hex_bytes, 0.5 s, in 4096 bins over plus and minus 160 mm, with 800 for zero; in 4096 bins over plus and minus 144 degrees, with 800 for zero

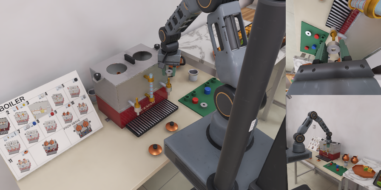R 91 640 945, 1 100 0, -98 1 20, 34. Base. Camera 1604, -3 63 77, 100 5 0

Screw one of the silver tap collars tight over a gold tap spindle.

80080C8968018027F8FEA800800800
